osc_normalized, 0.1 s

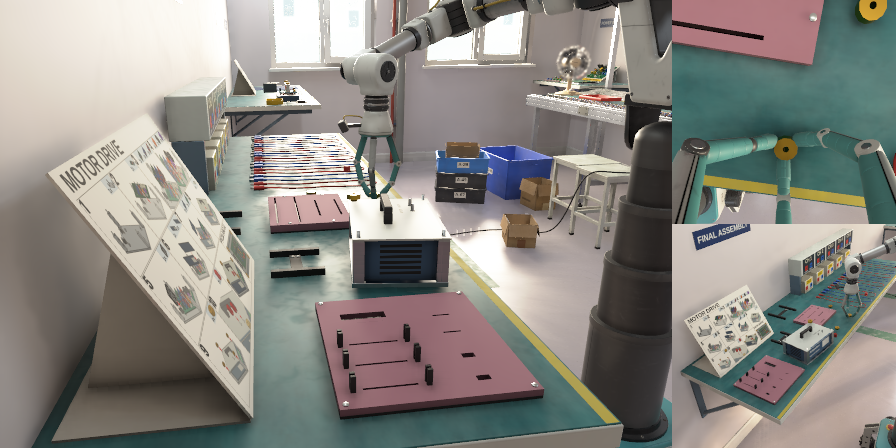R 427 -410 15, 0 0 -100, -49 -87 0, 19, tips 0 -14 198, 14 9 199, -14 8 198. Base. Camera 876 765 361, -27 -91 -32, -96 29 -1

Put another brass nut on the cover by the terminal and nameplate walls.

[-0.002, 0.033, 0.056, 0.000, 0.001, 0.084, 0.95, 0.000, 0.000, 0.000, 0.000, 0.000, 0.000, 0.000, 0.000, 0.000, 0.000, 0.000, 0.000]
